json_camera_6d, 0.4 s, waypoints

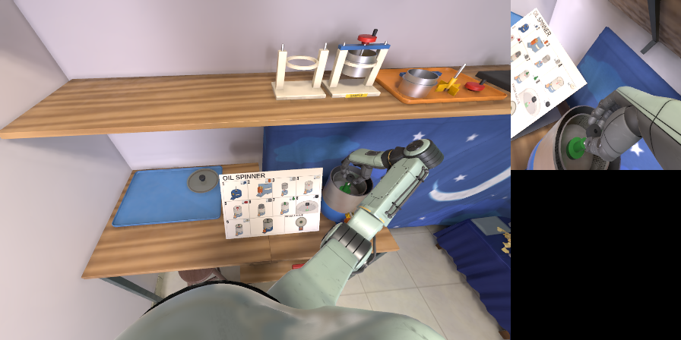R 386 27 771, 1 62 79, -55 -65 52, 24, tips 20 33 148, 31 75 150, 8 77 150, -14 51 67. Base. Head -30 47. Camera 1628, 0 -68 -73
{"arm": {"position": [0.386, 0.027, 0.771], "rotation": [-0.834, 0.441, -0.333, -0.552, -0.653, 0.518], "gripper": 0.024, "thumb": [0.020, 0.033, 0.148], "index": [0.031, 0.075, 0.150], "middle": [0.008, 0.077, 0.150], "ring": [-0.014, 0.051, 0.067]}, "base": [0.000, 0.000, 0.000], "head": [-0.527, 0.823]}

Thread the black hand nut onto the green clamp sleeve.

{"arm": {"position": [0.398, 0.033, 0.786], "rotation": [-0.813, 0.438, -0.385, -0.582, -0.589, 0.560], "gripper": 0.009, "thumb": [0.021, 0.046, 0.145], "index": [0.030, 0.068, 0.148], "middle": [0.008, 0.072, 0.147], "ring": [-0.014, 0.051, 0.067]}, "base": [0.000, 0.000, 0.000], "head": [-0.527, 0.823]}
